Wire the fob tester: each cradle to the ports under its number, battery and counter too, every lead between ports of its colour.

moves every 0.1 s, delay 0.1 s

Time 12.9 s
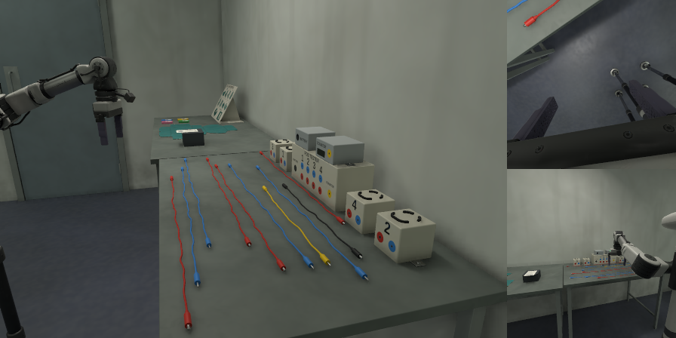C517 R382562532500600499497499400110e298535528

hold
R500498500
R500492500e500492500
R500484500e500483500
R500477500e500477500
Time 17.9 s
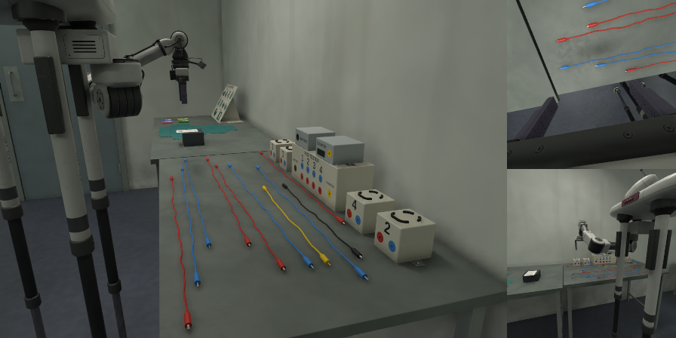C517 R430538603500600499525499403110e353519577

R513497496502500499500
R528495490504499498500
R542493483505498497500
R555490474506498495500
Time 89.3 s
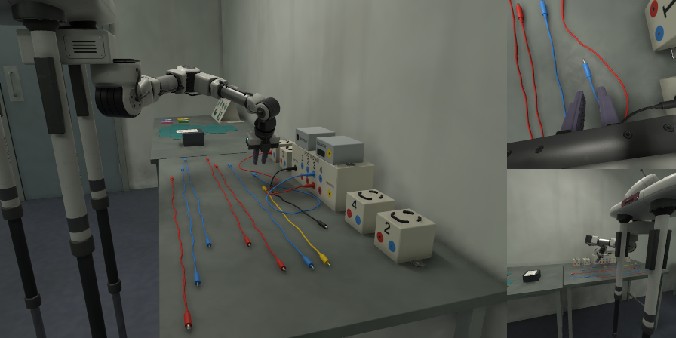C517 R502591565488591541597501524020e433513587

R491515521
R495515510500502500500
R499511504
hold
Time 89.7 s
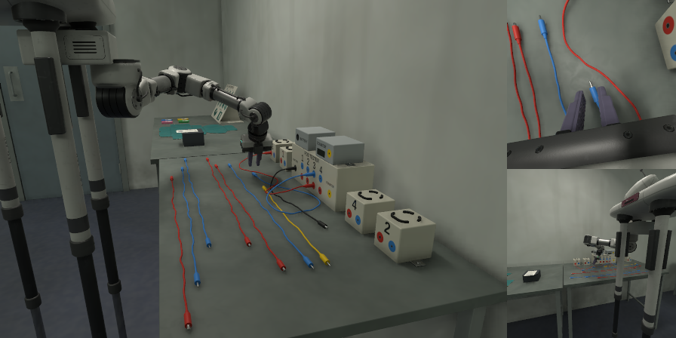C517 R499597573490590542598501520020e429515589

R500502500
hold
hold
R501503499500496500500
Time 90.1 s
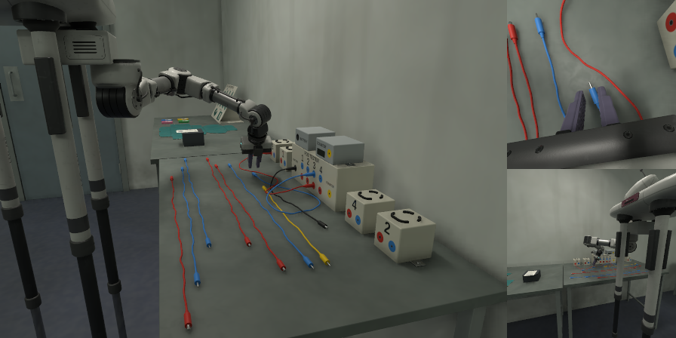C517 R499598573491590542598501520020e429516589

R501507498500493500500
R501512497500490500500
R502514497500489500500
R502514497500492500500e508508498
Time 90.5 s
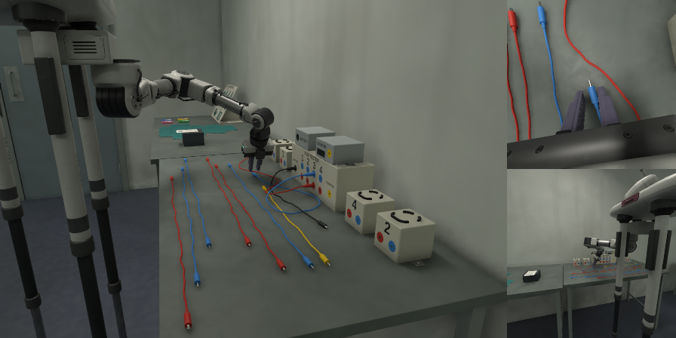C517 R499602572485590540594501533020e432520588

R501512499500496500500
R500508500
R500505500
R500503500
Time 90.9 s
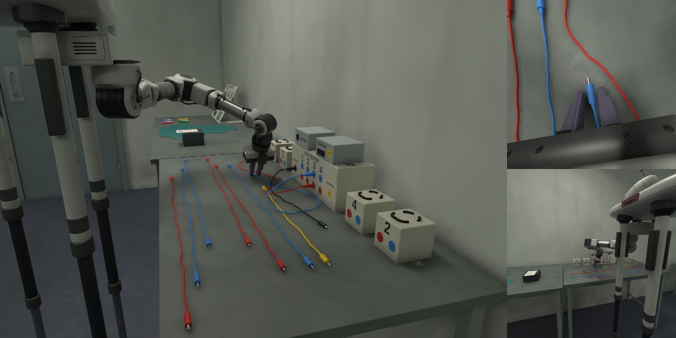C517 R499606572483590540593501536020e434522588

hold
R500501500500500500480
hold
hold
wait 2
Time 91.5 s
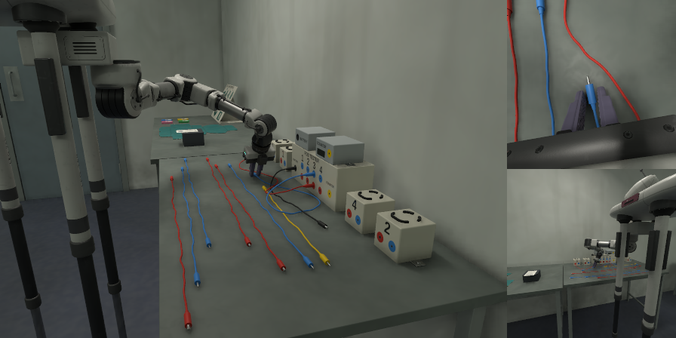C517 R500606572484590540593501536013e434522588

hold
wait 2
R499496500
R500490499500502500500
R501480500500503500500
